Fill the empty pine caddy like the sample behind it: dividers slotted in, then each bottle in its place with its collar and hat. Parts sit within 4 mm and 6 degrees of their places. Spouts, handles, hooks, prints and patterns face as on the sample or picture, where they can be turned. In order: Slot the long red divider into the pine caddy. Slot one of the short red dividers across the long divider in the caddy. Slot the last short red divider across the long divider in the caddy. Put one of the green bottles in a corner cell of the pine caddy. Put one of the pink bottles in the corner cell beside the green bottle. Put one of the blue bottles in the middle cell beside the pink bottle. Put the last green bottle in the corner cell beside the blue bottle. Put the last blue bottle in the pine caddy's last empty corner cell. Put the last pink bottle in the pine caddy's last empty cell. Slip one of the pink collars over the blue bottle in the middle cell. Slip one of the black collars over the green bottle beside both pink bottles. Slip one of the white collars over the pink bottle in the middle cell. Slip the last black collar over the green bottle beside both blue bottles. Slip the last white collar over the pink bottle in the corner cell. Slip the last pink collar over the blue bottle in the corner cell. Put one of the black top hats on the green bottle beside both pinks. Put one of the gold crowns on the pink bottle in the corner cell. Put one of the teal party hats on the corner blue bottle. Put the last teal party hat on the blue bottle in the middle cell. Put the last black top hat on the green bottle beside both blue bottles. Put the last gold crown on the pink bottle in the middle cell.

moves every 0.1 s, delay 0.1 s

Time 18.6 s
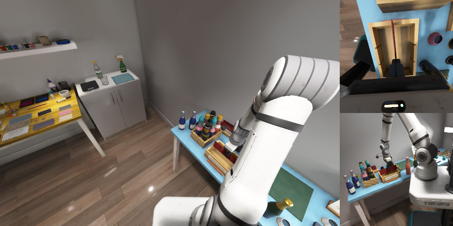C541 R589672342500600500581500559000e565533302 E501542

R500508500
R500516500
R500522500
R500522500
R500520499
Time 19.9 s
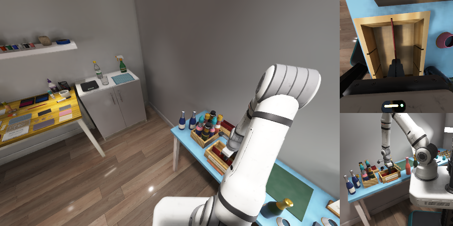C541 R589685343500600500581500559000e571540312 E501542

R500499500
hold
hold
hold
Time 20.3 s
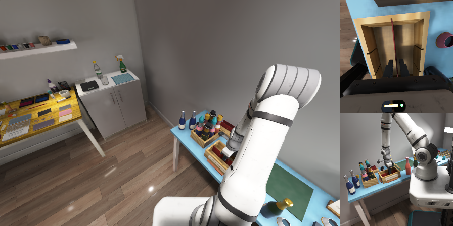C541 R589685343500600500581500559018e571540312 E501542

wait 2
R500491500
R500480500
R501467504
R503460510
R509462526
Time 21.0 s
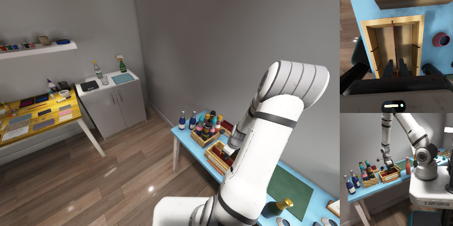C541 R589676344500600500581500559018e566534304 E501542

R514469540
R518476552500499500500
R520479558
R521481561500499500500
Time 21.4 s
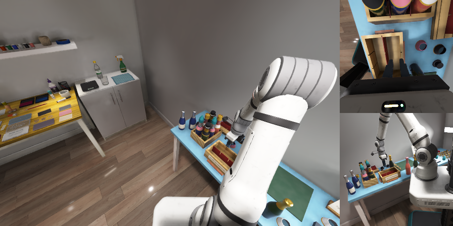C541 R595664360500600500580500559018e566536307 E501542

R522483563500499500500
R522487563500499500500
R522492563500499500500
R522504562501499500500
